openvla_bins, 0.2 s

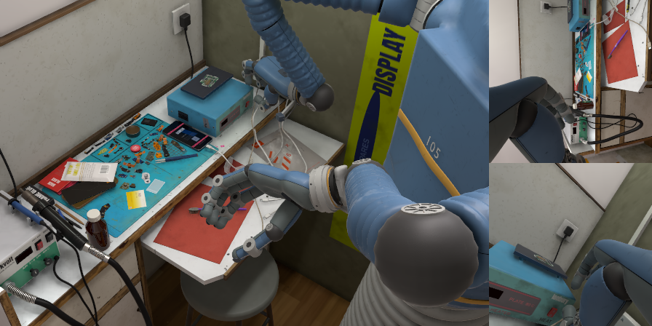R 27 -237 1866, -38 25 89, -44 -89 6, 21, tips 29 42 176, 31 108 178, 11 70 120, -19 65 107. L -28 148 1180, -72 68 14, 45 61 -65, 72, tips 27 -26 198, 37 -124 200, 7 -123 200, -22 -125 194. Camera 1240, 3 -74 -67

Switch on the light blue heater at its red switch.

127 129 130 125 130 126 36 128 128 128 128 128 128 128 128 128 128 128 128 128 128 128 128 128 128 119 128 128 128 128 128 128 128 128 128 128 128 128
